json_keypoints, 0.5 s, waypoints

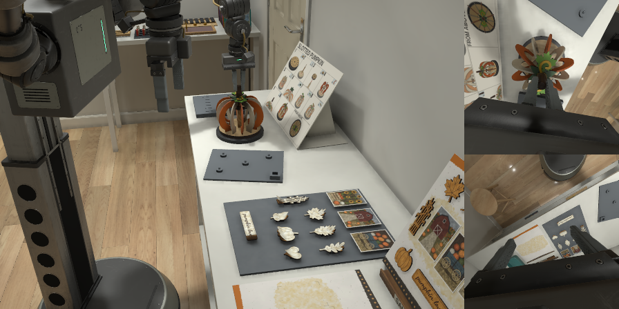R 450 -360 442, 0 0 -100, 0 100 0, 110. L 482 366 187, 1 0 -100, -95 -30 -1, 16. Base. Camera 707 -1207 783, -14 86 -48, 99 15 -2
{"right": {"points": [449.6, -359.8, 562.3, 449.9, -424.5, 442.1, 449.9, -294.5, 442.4]}, "left": {"points": [481.1, 365.5, 306.7, 465.0, 360.6, 186.6, 498.9, 371.2, 186.8]}, "base": [0.0, 0.0, 0.000]}

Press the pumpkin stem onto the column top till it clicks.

{"right": {"points": [453.1, -357.4, 562.0, 453.0, -422.4, 442.0, 453.1, -292.4, 442.0]}, "left": {"points": [483.2, 367.8, 305.6, 473.6, 365.0, 185.6, 492.7, 371.0, 185.6]}, "base": [0.1, 0.0, 0.000]}
